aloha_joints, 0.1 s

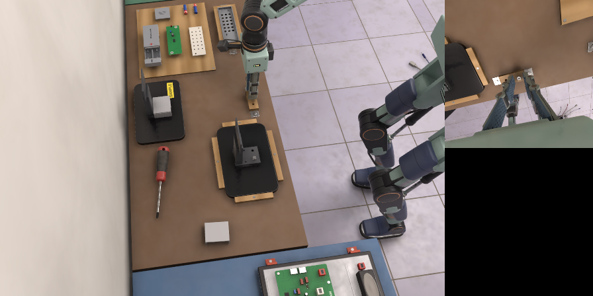R joints -11 54 -15 83 17 45 -19, 606 11 840, 0 -1 -100, 15 -99 0, 24. Torso joints 385. Base. Camera 660 812 1809, 3 -52 -85, -100 -2 -2
[-0.197, 0.948, -0.270, 1.444, 0.302, 0.794, -0.328, 0.17, 0.385, 0.000, 0.000, 0.000]

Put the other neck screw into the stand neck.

[-0.201, 0.952, -0.271, 1.444, 0.301, 0.788, -0.324, 0.17, 0.385, 0.000, 0.000, 0.000]
